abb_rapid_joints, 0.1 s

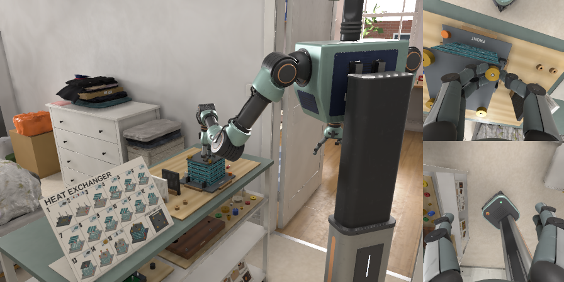R joints -4 -7 114 -7 -109 127, 384 -209 127, -1 0 -100, -64 -77 0, 126, tips 0 -80 143, 12 78 144, -12 79 144. L joints 8 30 97 31 -103 -35, 456 396 153, 1 0 -100, -78 62 -1, 14, tips 0 17 144, 12 -16 145, -12 -13 145. Torso joints 917. Base. Camera -944 738 759, 91 -23 -33, -26 -97 -3
T_ROB_R: MoveAbsJ [-4.3,-7.1,113.6,-7.4,-109.3,127.0], vmax, fine, tool0;
T_ROB_R: g_MoveTo 126.1;
T_ROB_R: Set_thumb [0.0,-79.9,142.7];
T_ROB_R: Set_index [11.5,78.5,143.9];
T_ROB_R: Set_middle [-11.5,78.8,143.9];
T_ROB_L: MoveAbsJ [8.2,30.2,96.7,30.8,-103.4,-35.2], vmax, fine, tool0;
T_ROB_L: g_MoveTo 14.4;
T_ROB_L: Set_thumb [0.0,16.6,143.7];
T_ROB_L: Set_index [11.5,-16.2,144.7];
T_ROB_L: Set_middle [-11.5,-13.5,144.7];
Set_torso [916.9];
Set_base [0.0,0.0,0.0];

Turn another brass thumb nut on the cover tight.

T_ROB_R: MoveAbsJ [-4.3,-7.2,113.6,-7.5,-109.4,127.0], vmax, fine, tool0;
T_ROB_R: Set_thumb [0.0,-79.0,143.0];
T_ROB_R: Set_index [11.5,78.8,143.7];
T_ROB_R: Set_middle [-11.5,79.1,143.7];
T_ROB_L: MoveAbsJ [8.4,30.1,96.1,30.7,-103.6,-40.0], vmax, fine, tool0;
T_ROB_L: g_MoveTo 0.0;
T_ROB_L: Set_thumb [0.0,-2.2,135.6];
T_ROB_L: Set_index [11.5,-2.3,140.5];
T_ROB_L: Set_middle [-11.5,-3.0,140.0];
Set_base [-0.1,0.0,0.0];
